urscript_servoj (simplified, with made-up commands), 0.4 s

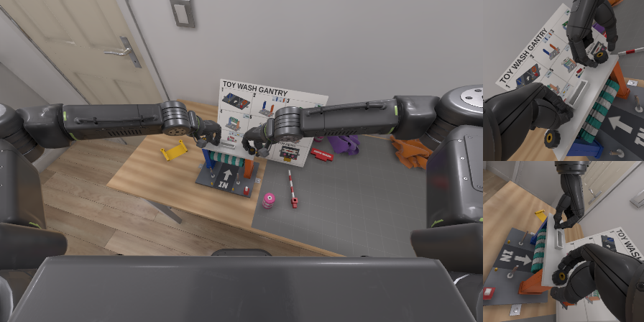R joints 94 38 -110 117 57 -45 49, 464 -37 169, -1 -1 -100, 71 71 -1, 32, tips 12 16 104, 20 61 105, 5 62 105, -8 34 55, -18 33 50. L joints 92 48 -108 114 59 -44 42, 500 98 168, 1 0 -100, -78 63 -1, 0, tips 12 -39 103, 20 -39 104, 5 -42 104, -8 -36 47, -18 -35 43. Torso joints 744. Base. Head 0 56. Camera 117 -1 622, 56 0 -83, 1 -100 0
right: servoj([1.6440, 0.6714, -1.9167, 2.0488, 1.0010, -0.7932, 0.8529])
right: rq_move(152)
right: set_thumb([0.012, 0.016, 0.104])
right: set_index([0.020, 0.061, 0.105])
right: set_middle([0.005, 0.062, 0.105])
right: set_ring([-0.008, 0.034, 0.055])
right: set_little([-0.018, 0.033, 0.050])
left: servoj([1.6002, 0.8294, -1.8764, 1.9951, 1.0286, -0.7624, 0.7368])
left: rq_move(255)
left: set_thumb([0.012, -0.039, 0.103])
left: set_index([0.020, -0.039, 0.104])
left: set_middle([0.005, -0.042, 0.104])
left: set_ring([-0.008, -0.036, 0.047])
left: set_little([-0.018, -0.035, 0.043])
set_torso([0.744])
set_base([0.000, 0.000, 0.0000])
set_head([0.0052, 0.9848])

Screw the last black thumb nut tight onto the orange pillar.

right: servoj([1.6206, 0.6574, -1.8802, 1.8065, 1.8343, -0.6925, -0.4636])
right: set_index([0.020, 0.062, 0.105])
right: set_little([-0.017, 0.033, 0.049])
left: servoj([1.5754, 0.8205, -1.8919, 1.9712, 1.0097, -0.7469, 0.7368])
left: set_thumb([0.014, -0.048, 0.100])
left: set_index([0.019, -0.038, 0.103])
left: set_middle([0.005, -0.037, 0.103])
left: set_ring([-0.008, -0.036, 0.046])
left: set_little([-0.018, -0.034, 0.043])
set_torso([0.742])
set_base([0.000, 0.000, 0.0001])
